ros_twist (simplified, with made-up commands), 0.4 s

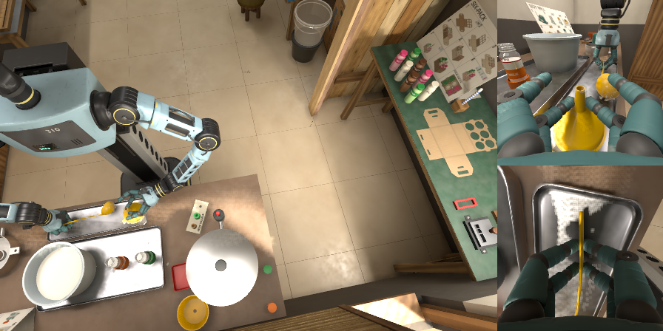R 271 -224 18, 1 -4 -100, -98 -17 0, 0, tips 19 -6 129, 19 9 128, -19 8 129, -19 -6 129. L 271 64 82, 34 -94 -7, -94 -34 0, 72, tips 19 44 131, 19 -45 131, -19 -14 129, -19 14 129. Base. Camera 593 510 1192, -35 7 -93, 19 98 0

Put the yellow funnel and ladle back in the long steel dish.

right_twist: {linear: {x: 0.000, y: 0.000, z: 0.000}, angular: {x: 0.00, y: 0.00, z: 0.00}}
right_gripper: {position: 0.003}
right_thumb: {thumb_x: 0.000, thumb_y: -0.065, thumb_z: 0.038}
right_index: {index_x: -0.003, index_y: 0.097, index_z: 0.069}
right_middle: {middle_x: -0.003, middle_y: 0.094, middle_z: 0.068}
right_ring: {ring_x: -0.003, ring_y: -0.088, ring_z: 0.060}
left_twist: {linear: {x: 0.000, y: 0.000, z: 0.000}, angular: {x: 0.00, y: 0.00, z: 0.00}}
left_gripper: {position: 0.077}
left_thumb: {thumb_x: 0.000, thumb_y: 0.007, thumb_z: 0.000}
left_index: {index_x: 0.000, index_y: -0.007, index_z: 0.000}
left_middle: {middle_x: 0.000, middle_y: -0.046, middle_z: 0.017}
left_ring: {ring_x: 0.000, ring_y: 0.046, ring_z: 0.017}
cmd_vel: {linear: {x: 0.000, y: 0.000}, angular: {z: 0.000}}
